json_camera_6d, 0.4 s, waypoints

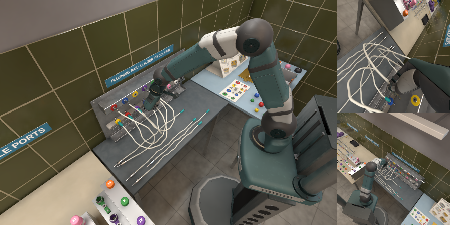R -69 -30 948, 16 15 98, -75 66 2, 0, tips 15 39 125, 16 55 127, 7 46 63. Base. Camera 983, 1 -66 -75
{"arm": {"position": [-0.069, -0.030, 0.948], "rotation": [0.638, 0.739, -0.216, -0.754, 0.657, 0.024], "gripper": 0.000, "thumb": [0.015, 0.039, 0.125], "index": [0.016, 0.055, 0.127], "middle": [0.007, 0.046, 0.063]}, "base": [0.000, 0.000, 0.000]}

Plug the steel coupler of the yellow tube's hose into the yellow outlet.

{"arm": {"position": [-0.128, -0.057, 0.976], "rotation": [0.779, 0.594, -0.202, -0.603, 0.797, 0.019], "gripper": 0.000, "thumb": [0.017, 0.063, 0.115], "index": [0.021, 0.029, 0.116], "middle": [0.007, 0.046, 0.063]}, "base": [0.000, 0.000, 0.000]}
